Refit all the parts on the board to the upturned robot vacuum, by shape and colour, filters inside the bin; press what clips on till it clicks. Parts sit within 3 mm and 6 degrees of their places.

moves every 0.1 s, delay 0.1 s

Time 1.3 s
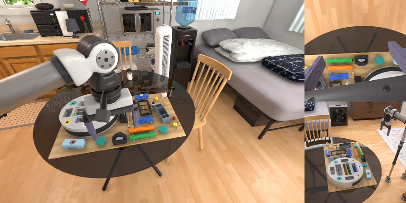C538 R472586324499600500407499463110e411548261

hold
B504499500
B513496500
B527493500
B540489500
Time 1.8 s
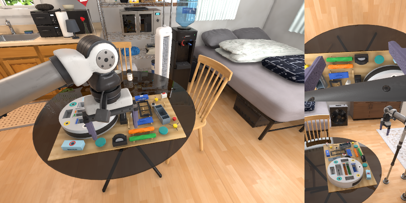C538 R472586324499600500407499463110e411548259

B551486501
B558484501
B562483501
B563483500
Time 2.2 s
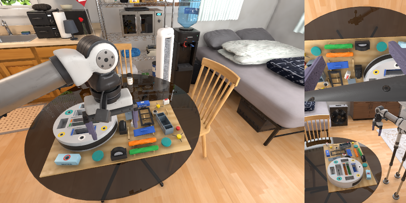C538 R472586324499600500407499463110e411548261

B560484500
B553486500
B544488501
B532491501
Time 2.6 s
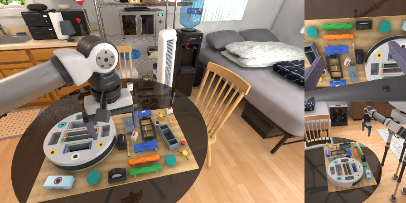C538 R472587324499600499407499463110e411547261

B519495500
hold
hold
hold
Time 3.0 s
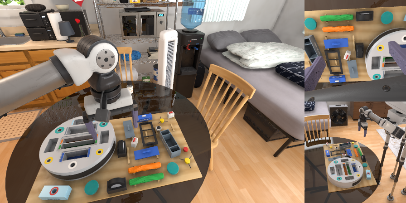C538 R472586324499600500407499463110e411548261

hold
hold
hold
hold
R501503500500498500460
